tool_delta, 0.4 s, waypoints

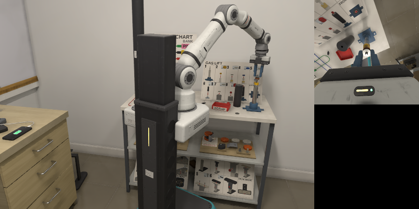R 635 371 1576, -1 100 0, 81 1 -59, 23. Base. Camera 606, 0 34 94, 100 0 0

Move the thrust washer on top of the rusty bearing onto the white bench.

R497500471500500500477 B500500500
